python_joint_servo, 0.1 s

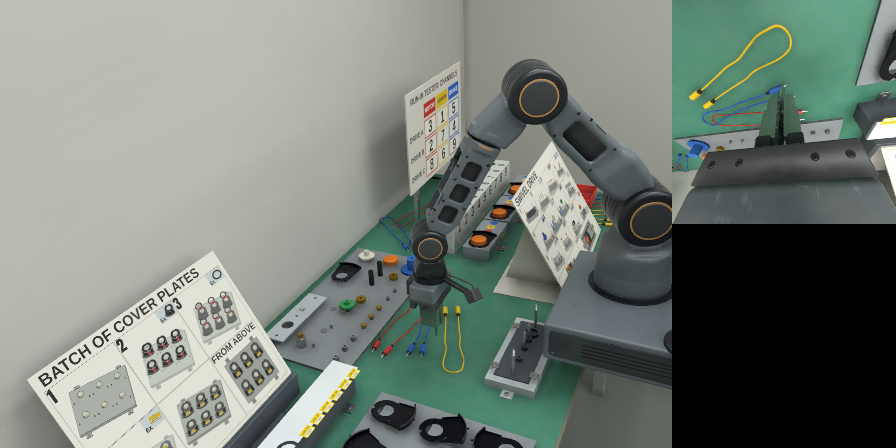R joints -27 34 118 0 28 27, 412 182 115, 1 0 -100, -1 100 0, 5. Torso joints 580. Base. Camera -39 1154 878, 51 -74 -44, -85 -52 -11
arm.servo_j([-0.477, 0.591, 2.061, -0.004, 0.481, 0.472])
arm.gripper.move(0.005)
torso.move(0.580)
base.move(0.000, 0.000, 0.000)

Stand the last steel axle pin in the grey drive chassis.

arm.servo_j([-0.484, 0.510, 2.244, -0.004, 0.385, 0.479])
arm.gripper.move(0.000)
